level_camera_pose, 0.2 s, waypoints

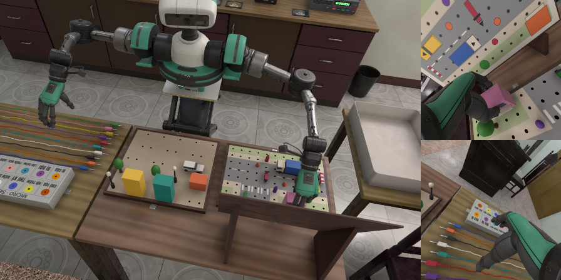R -545 767 815, 0 100 -1, -34 -1 -94, 96, tips 15 -12 123, 21 106 124, 4 106 125, -13 107 122, -28 104 102. L 361 883 535, 0 100 0, 18 0 98, 38, tips 15 -20 124, 24 -73 126, 6 -73 125, -10 -42 56, -22 -42 51. Base. Camera 1790, 4 73 68, 100 -5 0
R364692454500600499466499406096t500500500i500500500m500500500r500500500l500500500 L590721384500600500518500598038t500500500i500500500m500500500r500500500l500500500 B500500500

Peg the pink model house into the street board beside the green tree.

L590722384500600500518500598023t501480496i499511498m500509498l501501501
